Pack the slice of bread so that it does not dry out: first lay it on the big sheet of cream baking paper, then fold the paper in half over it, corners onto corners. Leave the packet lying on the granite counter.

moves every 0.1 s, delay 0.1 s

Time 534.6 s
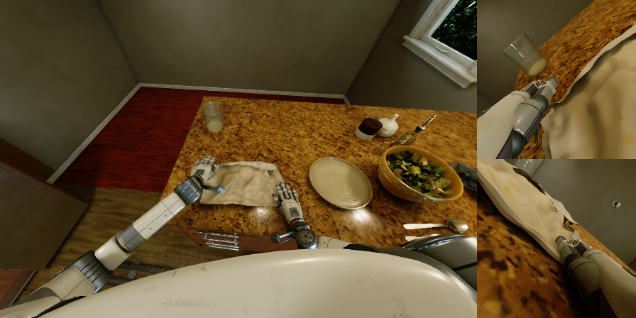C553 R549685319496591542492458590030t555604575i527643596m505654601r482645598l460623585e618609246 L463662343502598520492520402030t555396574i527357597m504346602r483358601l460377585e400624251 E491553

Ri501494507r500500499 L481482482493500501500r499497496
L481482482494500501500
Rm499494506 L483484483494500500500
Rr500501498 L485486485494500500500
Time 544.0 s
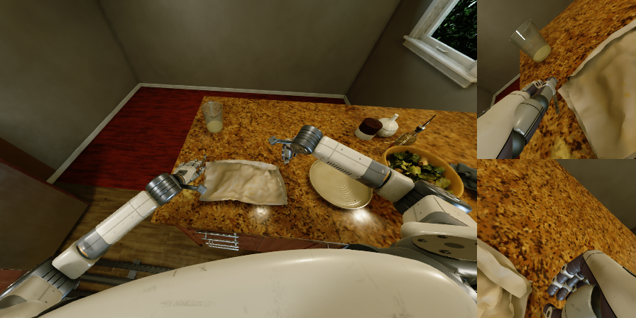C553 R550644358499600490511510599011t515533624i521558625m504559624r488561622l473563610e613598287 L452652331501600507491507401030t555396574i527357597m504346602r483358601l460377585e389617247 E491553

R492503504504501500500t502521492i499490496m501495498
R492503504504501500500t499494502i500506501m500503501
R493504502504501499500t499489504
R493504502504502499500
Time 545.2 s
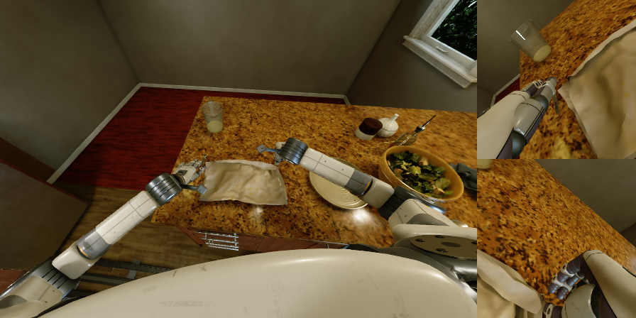C553 R543650359500600501516499599012t515533624i521560625m504560625r488561622l473563610e608605286 L452652331501600507491507401030t555396574i527357597m504346602r483359603l460377585e389617247 E491553

R497505498
R497506497501501500500 Lr500497496
R497506497
R497506497
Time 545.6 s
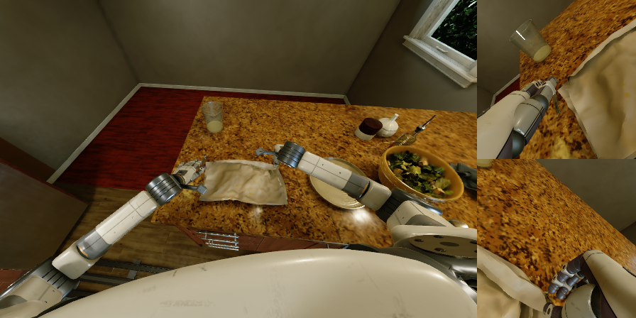C553 R542652358500600502517498599012t515533624i521561625m504560625r488561622l473563610e607606285 L452652331501600507491507401030t555396574i527357597m504346602r482358601l460377585e389617247 E491553

R497506497
R497506497500501499500
R497505497501501499500
R497505497
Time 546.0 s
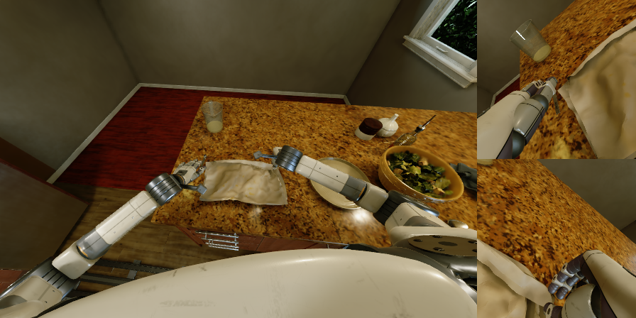C553 R540655357501600503517497598012t515533624i521561625m504560625r488561622l473563610e606608285 L452652331501600507491507401030t555396574i527357597m504346602r483358601l460377585e389616247 E491553

R498504498
hold
hold
hold
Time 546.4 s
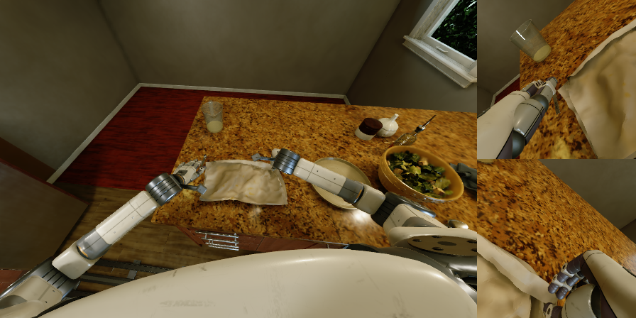C553 R540656356501600503517497598012t515533624i521561625m504560625r488561622l473563610e606608285 L452652331501600507491507401030t555396574i527357597m504346602r483358601l460377585e389616247 E491553

hold
hold
R500499501
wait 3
R500506499e501499500
R500512499
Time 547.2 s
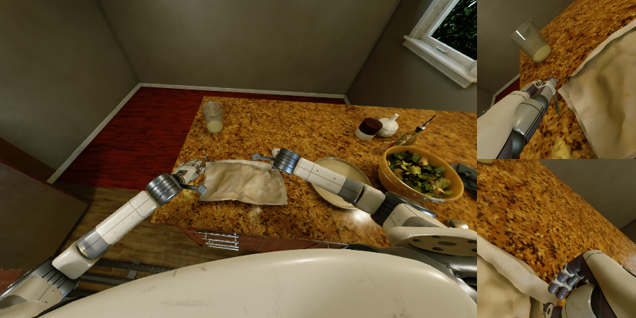C553 R540657356501600503517497598012t515533624i521561625m504560625r488561622l473563610e606608285 L452652331501600507491507401030t555396574i527357597m504346602r483358601l460377585e389617247 E491553

R500515499
R499515499
R499512500
R500509500
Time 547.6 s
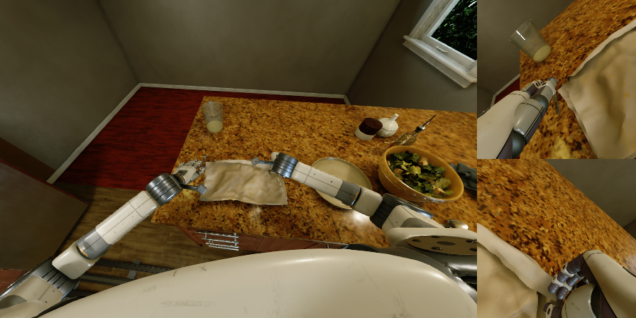C553 R539663356501600503517497598012t515533624i521561625m504560625r488561622l473563610e605610284 L452652331501600507491507401030t555396574i527357597m504346602r483358601l460377585e389617247 E491553

R500508500501500500500
R500508499
R500508499
R500509499
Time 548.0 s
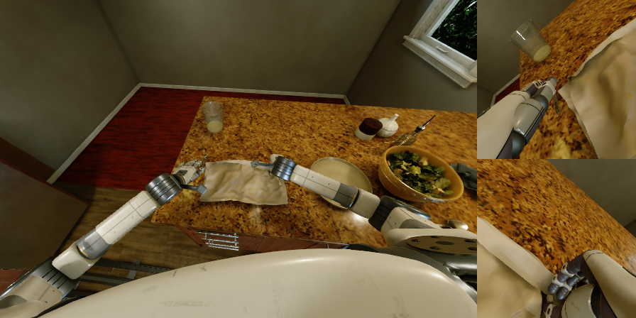C553 R539665356501600504517496598012t515533624i521560625m504560625r488561622l473563610e604611283 L452652331501600507491507401030t555396574i527357597m504346602r483358601l460377585e389617247 E491553

R500510499501500500500i500500501
R501509499
R501507499i501500501m500500501
hold
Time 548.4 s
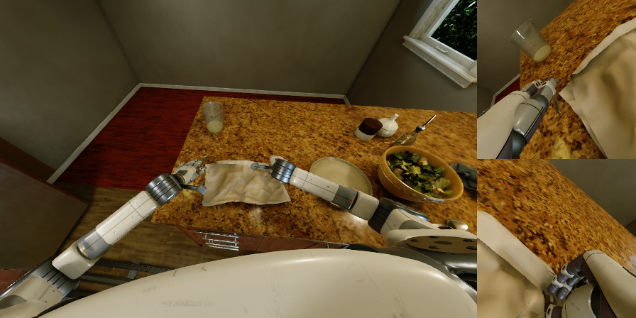C553 R540668356501600506517494598011t515534624i521560626m504560625r488561622l473563610e604612282 L452652331501600507491507401030t555396574i527357597m504346602r483358601l460377585e389617247 E491553

hold
hold
Ri500501500
R500504500
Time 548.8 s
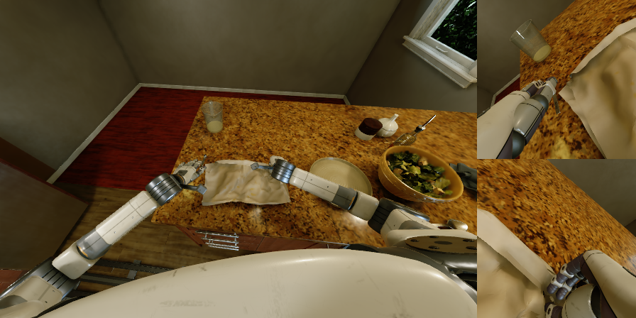C553 R539668356501600506517494598011t515534624i521560626m504560625r488561622l473563610e604612282 L452652331501600507491507401030t555396574i527357597m504346602r483358601l460377585e389617247 E491553

hold
Rm500501500
Rm500502500
Rt500498501i499501500
hold
Rt500493501i499506500m500506501r500505500l500504500
R501503501t501479500i500519499m500519500r500511500l500514500
R501502502t501476500i500521499m500522500r500511500l500514500
R501502503499500500500t501475499i500520499m500521500r500511500l500510499
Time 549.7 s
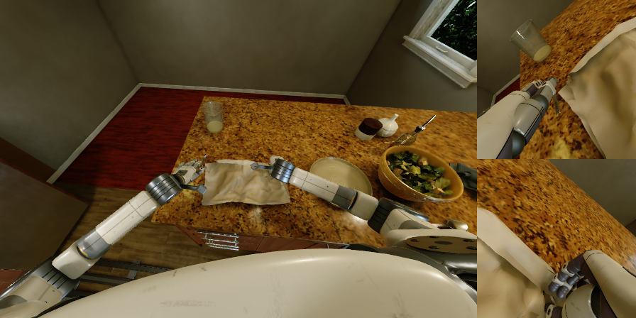C553 R540668357501600506517494598026t515528624i520569625m504570625r488568622l473572610e604612282 L452652331501600507491507401030t555396574i527357597m504346602r483358601l460377585e389617247 E491553

R501502503t501481499i500513499m500514500l500504499
R500503503t501485499
R500502503t500505500i501500501m500501500r500501500
R500502503499500500500t501522498i500491501m500493500
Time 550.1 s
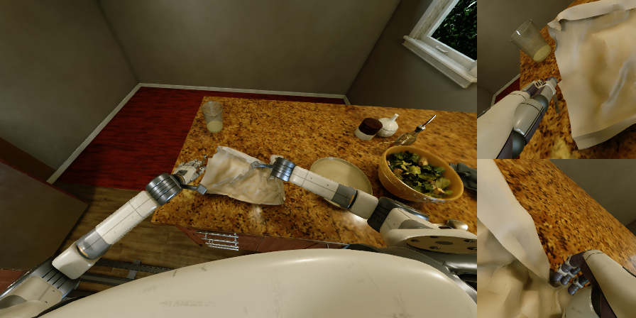C553 R540668358501600505517495598058t515511623i520582623m504586624r488576622l473579609e603612283 L452652331501600507491507401030t555396574i527357597m504346602r483358601l460377585e389617247 E491553

R501502504t502533495i500484500m500489500
R501501504t502527494m500490499
R501500504i500489498m500492499r500496500l500496500
R500500503t500502501m500494500r500493500l500492500 Lr500501500
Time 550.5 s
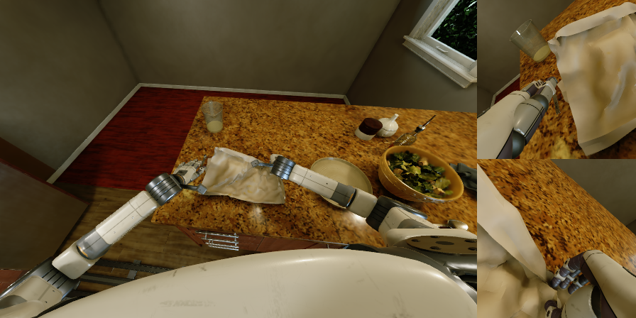C553 R540668359501600504517496598015t517542619i520568624m504575624r488576622l473579609e603611283 L452652331501600507491507401030t555396574i527357597m504346602r483358601l460377585e389617247 E491553

R500500503t499494503i500498500r500492500l500492500 Lr500497496
Rt499491504i500502501r500494500l500494500
Ri500502502m500499501r500496500l500496500
Rt499494502i500502501r500497500
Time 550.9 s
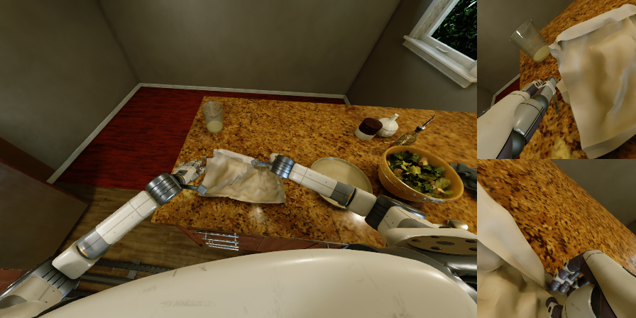C553 R540668360501600504517496598016t516537621i520565624m504571624r488567622l472570609e603611284 L452652331501600507491507401030t555396574i527357597m504346602r483358602l460377585e389617247 E491553

Rt499495502l500498500
R501501500499500500500r500498500l500498500
Rt500497501i501501501
hold
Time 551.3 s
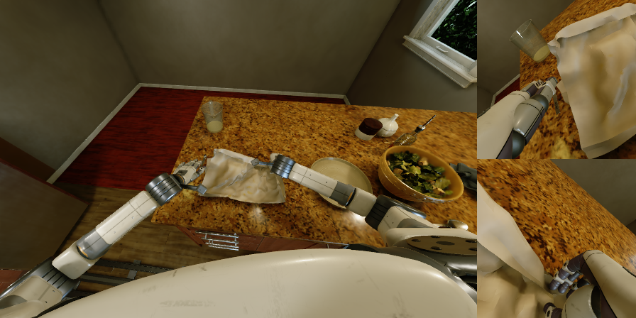C553 R540668360501600503517497598021t515532623i520566624m504570625r488565622l472567609e603611284 L452652331501600507491507401030t555396574i527357597m504346602r483358601l460377585e389617247 E491553

hold
Ri500501500l500499500
hold
hold
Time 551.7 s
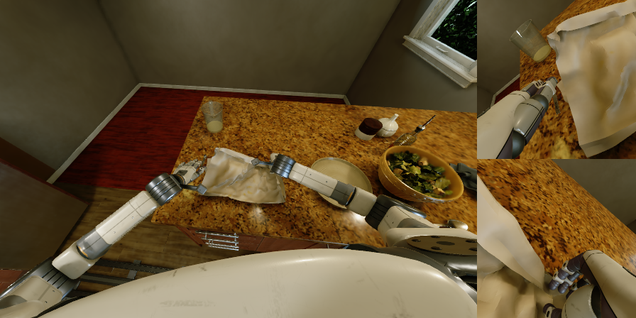C553 R540668360501600503517497598021t516532623i521566625m504570625r488564622l472566609e603611284 L452652331501600507491507401030t555396574i527357597m504346602r483358601l460377585e389617247 E491553

Rt499498501
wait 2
Rr500499500
hold
L500496501
L501486503501500500500
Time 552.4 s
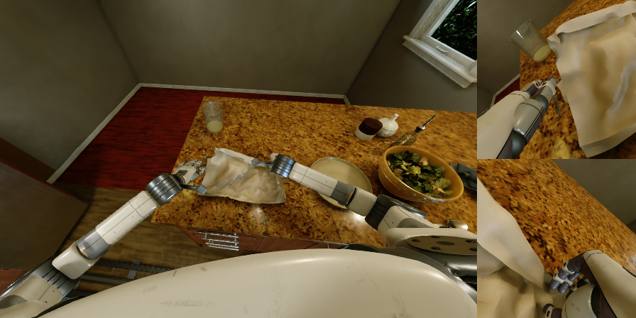C553 R540668360501600503517497598021t515532624i521567625m504570625r488563622l472566609e603611284 L452652331501600507491507401030t555396574i527357597m504346602r483358601l460377585e389616247 E491553

L503476505502500500500e498495511
L505472506503500500500r500501500
L508475509503501500500r500497496
L516483514504502500500
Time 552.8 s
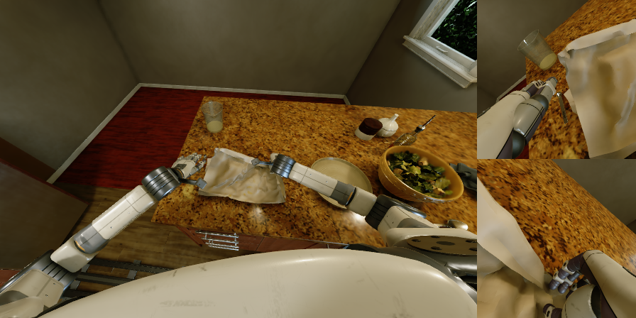C553 R540668360501600503517497598022t515532624i521567625m504570625r488563622l472566609e603611284 L454641334501599511491511401030t555396574i527357597m504346602r483360603l460377585e389615252 E491553

L524492519505503499500r499495494
Rt500498500 L527500521505503499500
L528504521505503499500
L527505521506503499500
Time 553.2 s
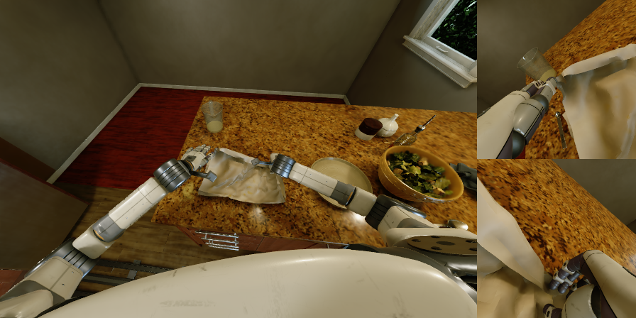C553 R540668360501600503517497598022t515531624i521567625m504570625r488563622l472566609e603611284 L465640343503598518487518402030t555396574i527357597m504346602r482358601l460377585e397618260 E491553

L525506520506503499500r500501500
L520510516505503500500r500497496
L514514512504502500500
L506517507503501499500e504503498
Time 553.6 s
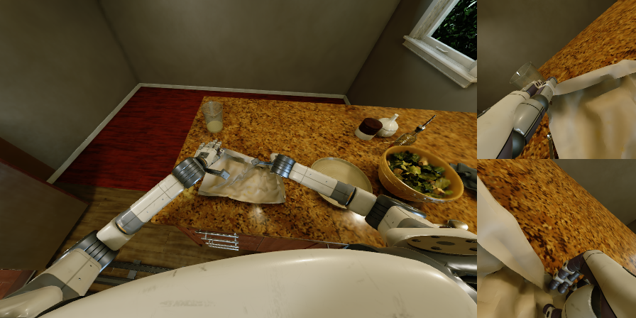C553 R540668360501600503517497598022t515531624i521567625m504570625r488563622l472566609e603611284 L474644350504597524483525405030t555396574i527357597m504346602r483359602l460377585e405621263 E491553

L502519504502500499500e500503495
L499520503502500500500
L499519504502500500500r500501500
L498517505r500497496
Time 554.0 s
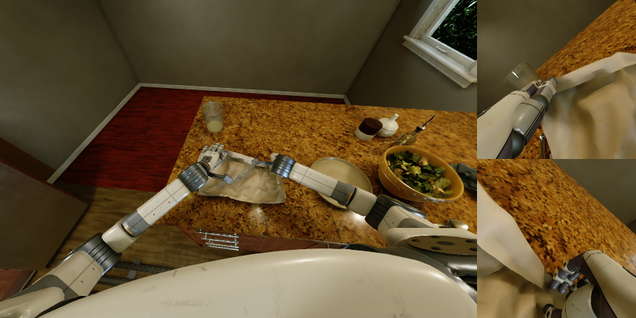C553 R540668360501600503517497598022t515531624i521567625m504570625r488563622l472566609e603611284 L474651352505596527483528405030t555396574i527357597m504346602r483359602l460377585e405623261 E491553

L497517506501500499500
L497517506
L497517506501500500500
L498516506501500500500
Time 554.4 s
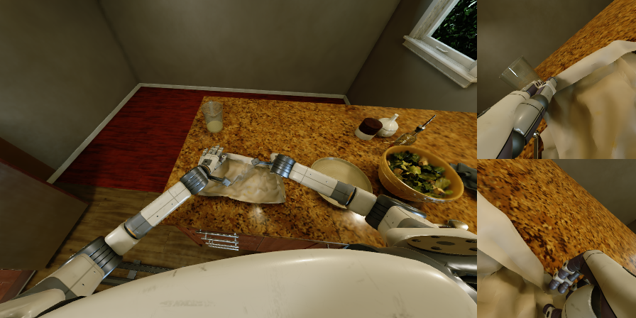C553 R540668360501600503517497598022t515531624i521567625m504570625r488563622l472566609e603611284 L473659354505596528483529406030t555396574i527357597m504346602r483358601l460377585e406624259 E491553

L498517505501500500500
L498517505r500501500
L498517505501500500500r499497496
L497516505
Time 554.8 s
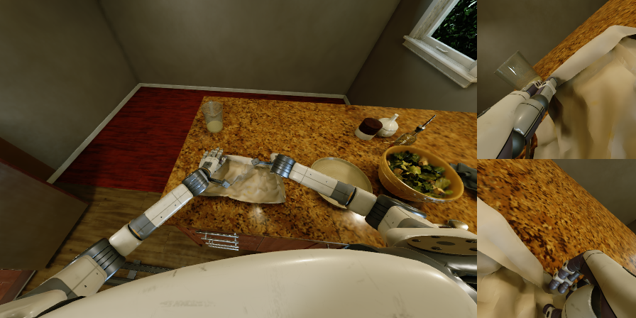C553 R540668360501600503517497598022t515531624i521567625m504570625r488563622l472566609e603611284 L472666357505595530483530406030t555396574i527357597m504346602r483360603l460377585e408625259 E491553

L497515504501500499500
L497513504502500499500
L497513503r500497496
L498513503e502501500
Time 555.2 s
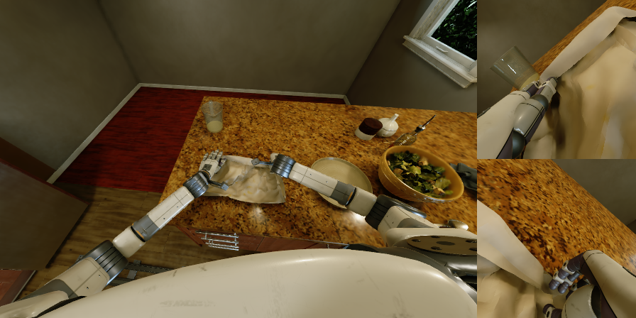C553 R540668360501600503517497598022t515531624i521567625m504570625r488563622l472566609e603611284 L471672358506595531483532407030t555396574i527357597m504346602r482358601l460377585e410626257 E491553

L498511502e502500500
L499505501501500500500e501500500
hold
hold
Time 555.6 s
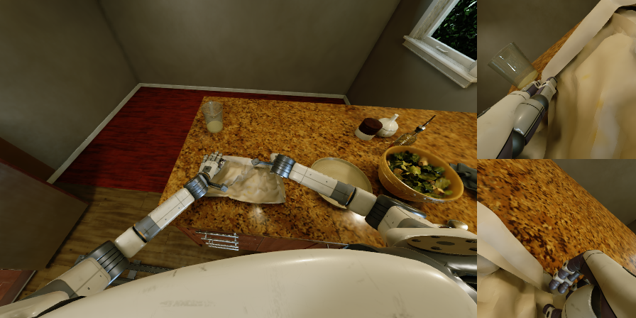C553 R540668360501600503517497598022t515531624i521567625m504570625r488563622l472566609e603611284 L470675359506594532483533407030t555396574i527357597m504346602r483358601l460377585e410626257 E491553

hold
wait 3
L499500500
hold
hold
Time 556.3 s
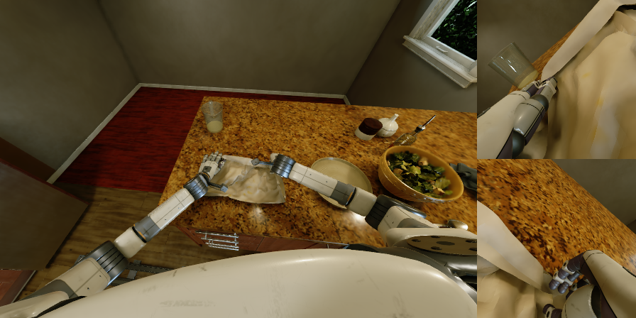C553 R540668360501600503517497598022t515531624i521567625m504570625r488563622l472566609e603611284 L470675359506594532483533407030t555396574i527357597m504346602r483358601l460377585e410626257 E491553

hold
R500502500 L497500500499500505500
R500503500 L494501500499501509500
L493501500499502511500
L492502500499502511500
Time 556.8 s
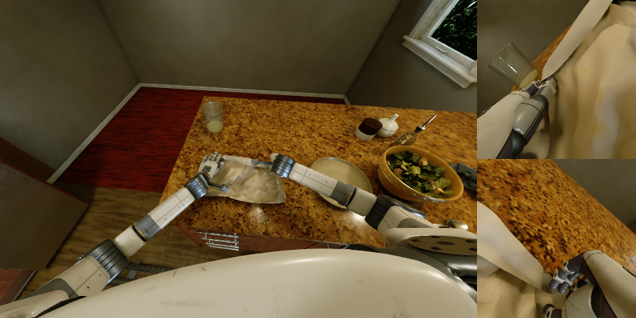C553 R540668360501600503517496598022t515531624i521567625m504570625r488563622l472566609e603611284 L468675358496595531479530407030t555396574i527357597m504346602r483358601l460377585e409625259 E491553

L492502500499502511500
L492503500498502510500
L492502500499502508500
L492501501499501505500
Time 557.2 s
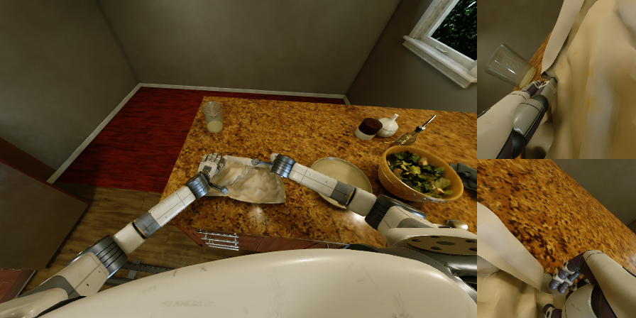C553 R540668360501600503517497598022t515531624i521567625m504570625r488563622l472566609e603611284 L464676358484594530472525407030t555396574i527357597m504346602r483358601l460377585e408624261 E491553

L493501500499501504500
L493502500499501503500
L493502500500501503500
L493501501500500503500
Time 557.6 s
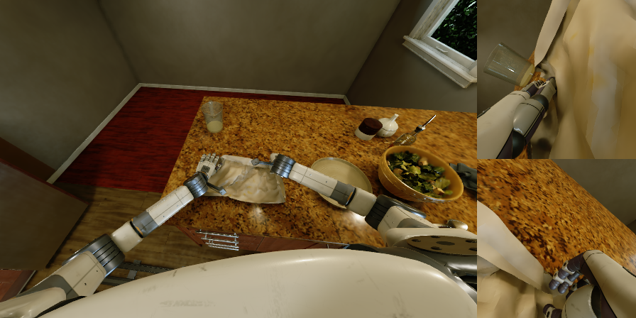C553 R540668360501600503517497598022t515531623i521567625m504570625r488563622l472566609e603611284 L460676358480593530469523407030t555396574i527357597m504346602r483358601l460377585e407623261 E491553

L494501501499500503500
L493502501499501503500
L493502501500501503500
L493501501500501503500
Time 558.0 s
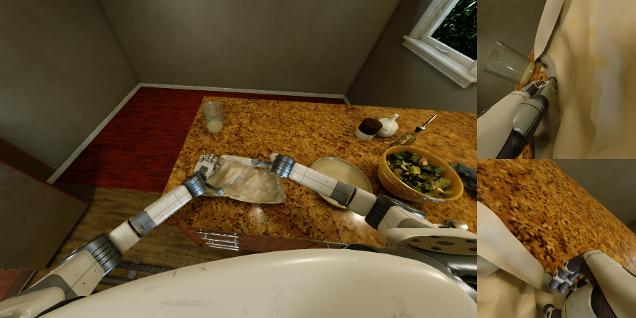C553 R540668360501600503517497598022t515531623i521567625m504570625r488563622l472566609e603611284 L457677358476593529468521408030t555396574i527357597m504346602r483358601l460377585e405623261 E491553

hold
hold
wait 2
R500498500 L499497500
R500494500t500497500r500502500l500501500 L497492499
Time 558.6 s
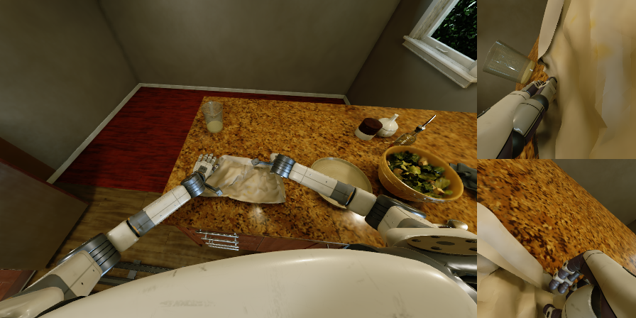C553 R540668360501600503517497598022t515531624i521567625m504570625r488563622l472566609e603611284 L456676358474592529467520408030t555396574i527357597m504346602r483358601l460377585e405622261 E491553

R501490501t500495500i500502500r500504500l500504500 L496488498499499498500
R502487502499500500500t500495500r500506500l500506500e505493505 L497486496498498496500e490494501
R505483503497500501500t500496501m500499500e507489507 L496482494497497494500
R508480505496499501500 L496479492496496492500
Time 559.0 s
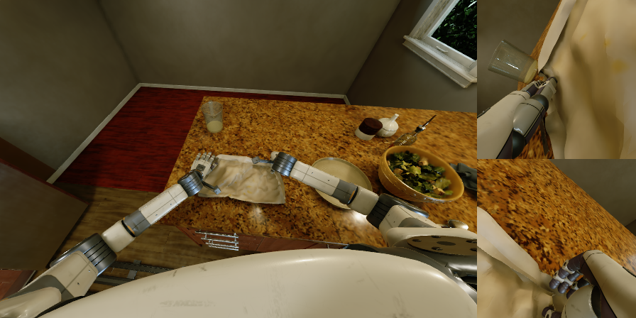C553 R541663360501600502517498598028t515526624i521569625m504570625r488568622l472570609e605609286 L455671357477594527469520407030t555396574i527357597m504346602r483358601l460377585e400620261 E491553

R510479506495499501500 L495477491495495492500
R511479506494498501500 L496477489494495492500
R516478506492498501500 L495475488492494492500
R520478506491497501500 L494473486491494493500
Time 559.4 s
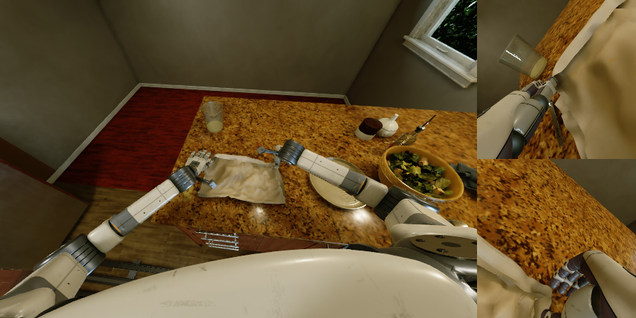C553 R545654362499600494515506599029t515524625i521569625m504569625r488569622l472571609e608603288 L453662352487597518478515404030t555396574i527357597m504346602r483358601l460377585e396617260 E491553

R524479507490497501500 L494472484490494494500
R524480506490497501500 L495472484489494494500
R522481506491497501500 L495475485489495494500r500501500
R518483505492497501500 L495478487491496495500r500497496
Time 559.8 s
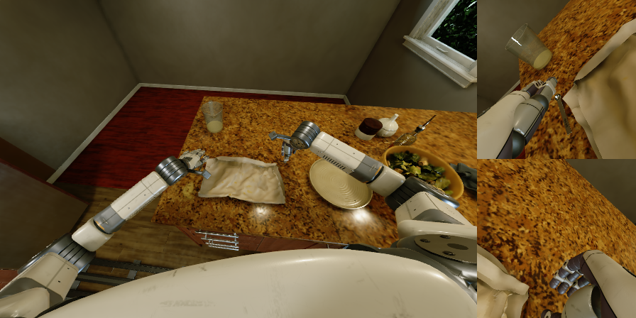C553 R555646364498598480511520597029t515524625i521569625m504569625r488570622l472571609e613595290 L451650345496600503488503401030t555396574i527357597m504346602r483358601l460377585e392613261 E491553

R510490503 L497487492495497497500
hold
R501500500499500500500
hold
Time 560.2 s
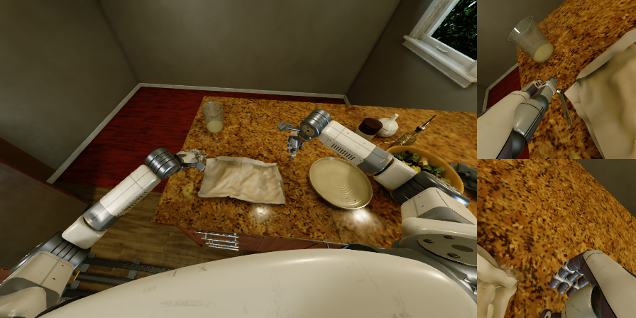C553 R559642365498597475509526596029t515524625i521569625m504569625r488570622l472571609e613594291 L450645342500600497491497400030t555396574i527357597m504347602r483358601l460377585e391613261 E491553

hold
hold
hold
Rt504502500i500505501m500501501
Rt528514498i501524500m499514504r500506501l500501500
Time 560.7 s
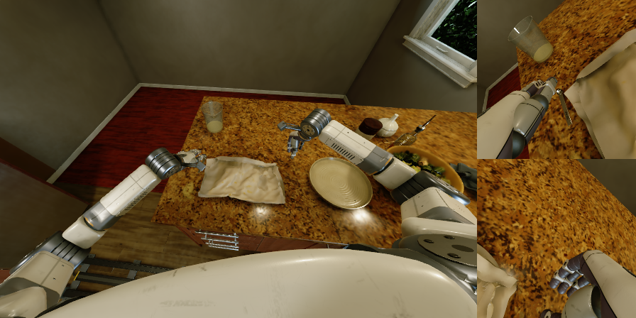C553 R559642365498596474509526596030t516525625i521570625m504569625r488570622l472571609e613594291 L450645342500600497491497400030t555396574i527357597m504346602r483358601l460377585e391613261 E491553

Rt547534485i503547492m499539503r499520503l497510500
Rt546552469i505560478m500568487r497549495l492527495
Rt521559457i504546476m501564476r496559483l490542483
Rt496548463i502525482m501542476r497546479l492535481
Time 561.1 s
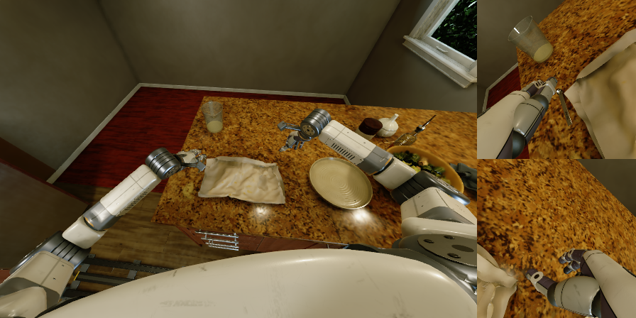C553 R559642365498596474509526596044t571575597i526632608m504635618r485617619l465599604e613594291 L450645342500600497491497400030t555396574i527357597m504346602r483358601l460377585e391613261 E491553

Rt490527478i501510490r498523484l497519486
Rt493511491i501506494m500506493r499510491l499508493
Rt493504499m500502497r499507492l499506494
R498505495502499500500t494503500 L505500501500501500500
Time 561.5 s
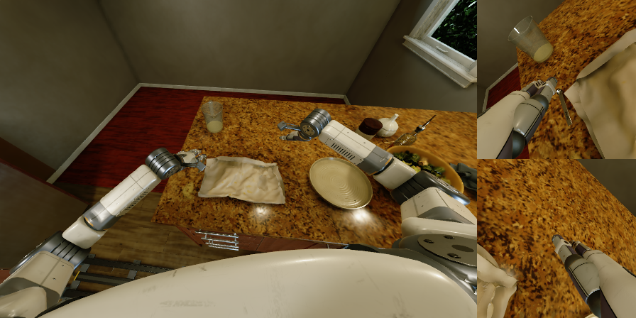C553 R559642365498597474509526596031t560602574i527644597m504652603r483642601l461620588e613594291 L450645342500600497491497400030t555396574i527357597m504346602r483358601l460377585e391613261 E491553

R495512487506496500500 L516501504501503500500e507501509
R493518478509493500500r500501499 L525502506501505500500
R492520475511492501500 L530503506502505499500
R491520474511492501500 L531504505502505499500r500501500
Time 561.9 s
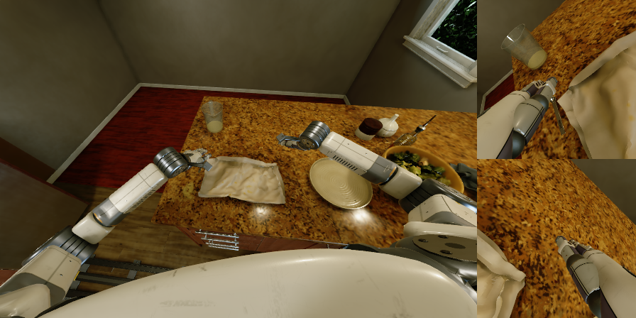C553 R556648358499599486500514599029t555604574i527644597m504653602r482645597l460623585e618594283 L460646344500600498485498401030t555396574i527357597m504346602r483358601l460377585e396614265 E491553

R491520474510492501500 L529505504502505500500r499497496
R490521474510492501500 L528506504501504500500
R491521474511492501500 L526508503501502500500
R491521476510492501500e508501480 L526509502501502500500
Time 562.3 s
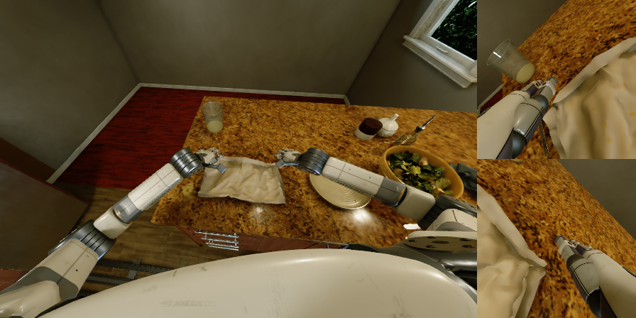C553 R552657347499600501488499599029t555604574i527644597m504653602r482645597l460623585e622595273 L472649346500600500480500402030t555396574i527357597m504346602r482358602l460377585e404617269 E491553

R493520479509493501500e505502484 L526509501r500497496
R495518485507495501500 L524509500501501500500
R497517491505497501500 L522508501501501500500
R499516497503498500500 L516506501501501499500
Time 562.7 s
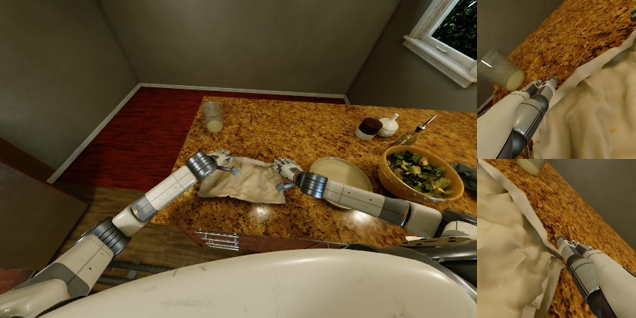C553 R550665341497599512480488597029t555604574i527644597m504653602r482645597l460623585e623597268 L482652346500600501478501402030t555396574i527357597m504346602r483358601l460377585e411620272 E491553

R500515499502498500500 L508503500
R501514500502498500500
R500513499502499501500
R500512500
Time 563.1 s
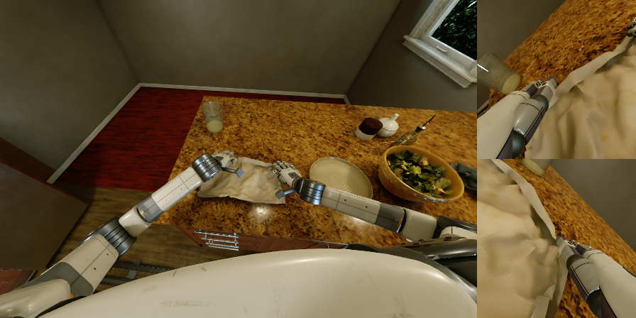C553 R550671341497599515478485596029t555604574i527644597m504653602r482645597l460623585e622600265 L484653346501600502478502403030t555396574i527357597m504346602r483358601l460377585e413620272 E491553

R500510500501500500500
R501509501
R500509501
R500509500
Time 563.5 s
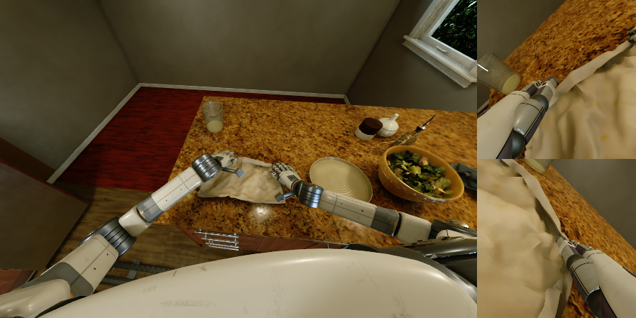C553 R550675341497599516478484596029t555604574i527644597m504653602r482645597l460623585e621602264 L484653346501600502478502403030t555396574i527357597m504346602r483358601l460377585e412620271 E491553

R500508500501500500500
R501508500
R501509500
R500507500
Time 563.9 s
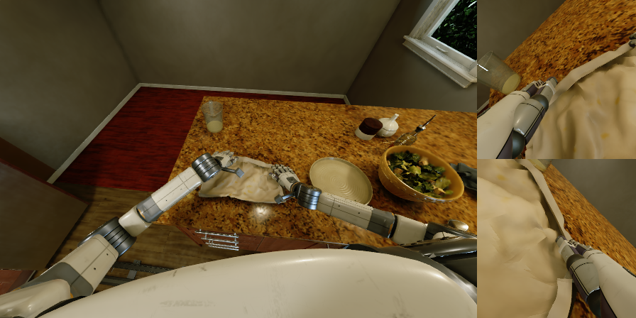C553 R550678341496598517478483596030t555604574i527645596m504654601r482645597l460623585e619604263 L484653346501600502478502403030t555396574i527357597m504346602r483358601l460377585e412620272 E491553

R500505500
Ri500498501
R500502500499500500500m500498503
hold
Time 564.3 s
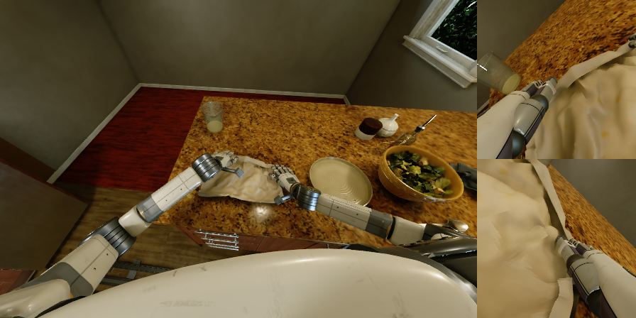C553 R550679342496598518478482596030t555604574i527644596m504655600r482645597l460623585e619605263 L484653346501600502478502403030t555396574i527357597m504346602r483358601l460377585e413620272 E491553

Rm500497504
hold
R501502499i499499502m500496504
Rm500496505 L504502502498500501500
L511504504495500501500
Ri500498502 L514507504494500501500
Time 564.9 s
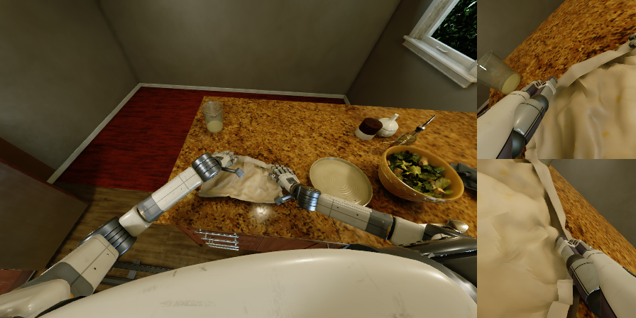C553 R550679342496598518478481596030t555604574i526644596m504655600r482645597l460623585e619605263 L485654346500600500478500403030t555396574i527357597m504347602r483358601l460377585e415620274 E491553

Rm501495505 L509512503496500501500
L503515501
Rm500495505 L500516500
L499515501e499500498
